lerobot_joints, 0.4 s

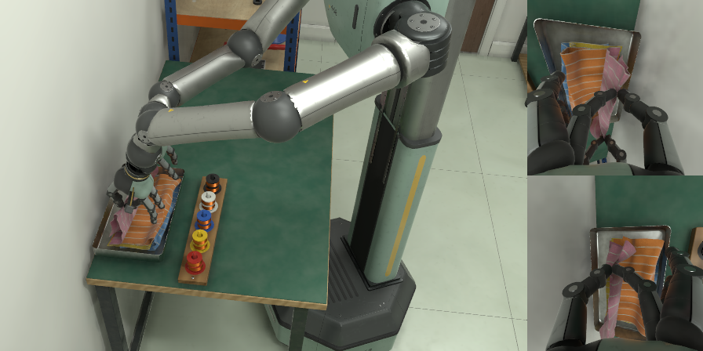R joints 43 -8 -32 55 -32 -102 -98, 638 -50 124, 11 -36 -92, -92 32 -24, 0, tips 0 -13 147, 23 77 145, 0 2 147, -23 86 142. L joints 81 17 -107 57 -49 4 -69, 711 87 129, 24 -25 -94, 88 -34 32, 0, tips 0 12 146, 23 -77 145, 0 -5 148, -23 -87 142. Torso joints 847. Base. Camera 756 1165 1294, -25 -66 -71, -95 31 4
{"right_j1.pos": 42.8, "right_j2.pos": -8.0, "right_j3.pos": -31.9, "right_j4.pos": 54.9, "right_j5.pos": -32.1, "right_j6.pos": -101.8, "right_j7.pos": -98.5, "right_grip.pos": 0, "right_thumb_x.pos": 0.0, "right_thumb_y.pos": -13.3, "right_thumb_z.pos": 146.8, "right_index_x.pos": 23.0, "right_index_y.pos": 77.3, "right_index_z.pos": 145.0, "right_middle_x.pos": 0.0, "right_middle_y.pos": 2.1, "right_middle_z.pos": 147.2, "right_ring_x.pos": -23.0, "right_ring_y.pos": 86.3, "right_ring_z.pos": 141.8, "left_j1.pos": 81.4, "left_j2.pos": 16.6, "left_j3.pos": -107.1, "left_j4.pos": 56.7, "left_j5.pos": -48.6, "left_j6.pos": 4.4, "left_j7.pos": -69.1, "left_grip.pos": 0, "left_thumb_x.pos": 0.0, "left_thumb_y.pos": 12.4, "left_thumb_z.pos": 146.2, "left_index_x.pos": 23.0, "left_index_y.pos": -77.4, "left_index_z.pos": 144.7, "left_middle_x.pos": 0.0, "left_middle_y.pos": -4.9, "left_middle_z.pos": 148.3, "left_ring_x.pos": -23.0, "left_ring_y.pos": -86.8, "left_ring_z.pos": 141.5, "t1.pos": 846.6, "forward.pos": 0.0, "left.pos": 0.0, "turn_left.pos": 0.0}

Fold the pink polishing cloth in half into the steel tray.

{"right_j1.pos": 43.6, "right_j2.pos": -7.6, "right_j3.pos": -32.9, "right_j4.pos": 54.7, "right_j5.pos": -32.1, "right_j6.pos": -101.3, "right_j7.pos": -98.2, "right_grip.pos": 0, "right_thumb_x.pos": 0.0, "right_thumb_y.pos": -1.8, "right_thumb_z.pos": 141.7, "right_index_x.pos": 23.0, "right_index_y.pos": 77.6, "right_index_z.pos": 144.9, "right_middle_x.pos": 0.0, "right_middle_y.pos": -10.3, "right_middle_z.pos": 140.9, "right_ring_x.pos": -23.0, "right_ring_y.pos": 88.5, "right_ring_z.pos": 140.3, "left_j1.pos": 81.1, "left_j2.pos": 17.0, "left_j3.pos": -106.3, "left_j4.pos": 56.9, "left_j5.pos": -46.3, "left_j6.pos": 3.4, "left_j7.pos": -69.1, "left_grip.pos": 0, "left_thumb_x.pos": 0.0, "left_thumb_y.pos": 2.0, "left_thumb_z.pos": 142.2, "left_index_x.pos": 23.0, "left_index_y.pos": -77.4, "left_index_z.pos": 144.7, "left_middle_x.pos": 0.0, "left_middle_y.pos": 10.4, "left_middle_z.pos": 140.9, "left_ring_x.pos": -23.0, "left_ring_y.pos": -88.1, "left_ring_z.pos": 140.8, "t1.pos": 846.6, "forward.pos": 0.1, "left.pos": 0.1, "turn_left.pos": 0.0}
